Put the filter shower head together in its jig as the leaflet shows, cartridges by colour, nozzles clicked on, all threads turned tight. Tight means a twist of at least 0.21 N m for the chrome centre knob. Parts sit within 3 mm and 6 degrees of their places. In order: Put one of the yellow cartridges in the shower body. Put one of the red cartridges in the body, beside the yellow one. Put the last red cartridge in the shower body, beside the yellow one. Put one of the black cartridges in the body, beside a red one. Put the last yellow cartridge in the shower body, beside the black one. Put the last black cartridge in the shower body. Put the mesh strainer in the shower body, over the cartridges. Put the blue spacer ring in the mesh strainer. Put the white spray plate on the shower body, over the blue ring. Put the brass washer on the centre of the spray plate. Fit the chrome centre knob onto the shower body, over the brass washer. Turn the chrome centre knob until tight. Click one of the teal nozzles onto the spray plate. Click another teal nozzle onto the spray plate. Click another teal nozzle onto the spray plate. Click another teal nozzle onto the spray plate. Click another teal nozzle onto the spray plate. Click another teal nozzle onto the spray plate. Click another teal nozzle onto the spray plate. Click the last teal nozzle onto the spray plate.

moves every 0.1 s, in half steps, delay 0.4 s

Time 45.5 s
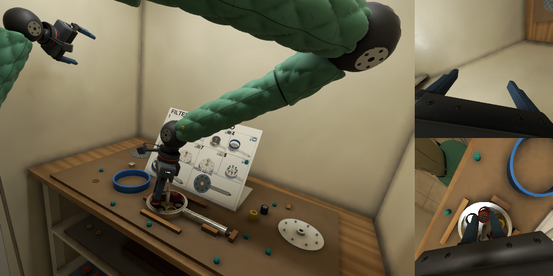C519 R474609411483598492474503597025e569480363 L388503477529522593443582499110e334594363

hold
hold
hold
R502502496
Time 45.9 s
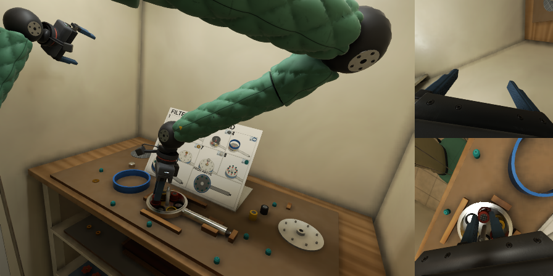C519 R474610411484598491474505597025e569480365 L388503477529522593443582499110e334594363

R502496496
R501490494
R499484496500500497500
R496486495505500491500
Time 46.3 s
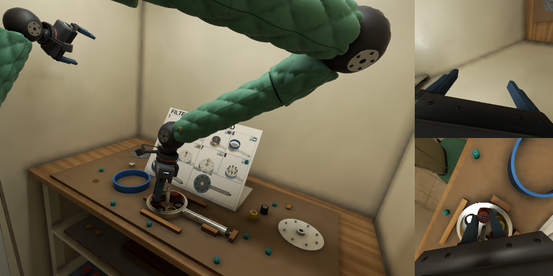C519 R474610411484598491474504597025e569480364 L388503477529522593443582499110e334594363

R494492495509500483500
R494498495511500479500
R493498498511500479500
R496498498507500487500
